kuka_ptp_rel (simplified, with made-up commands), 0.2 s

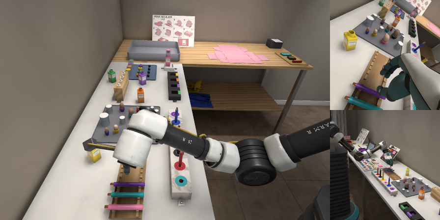R joints 37 9 81 148 105 -101, 574 -316 106, 14 -3 -99, -4 -100 3, 26, tips 15 26 125, 24 67 126, 7 68 126, -10 40 66, -21 39 60. Torso joints 375. Base. Camera 479 109 620, -3 -82 -57, -100 1 3

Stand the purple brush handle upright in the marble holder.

PTP_REL {A1 4.66, A2 -1.48, A3 -11.31, A4 -0.51, A5 -2.14, A6 -0.86}
GRIP(25.7)
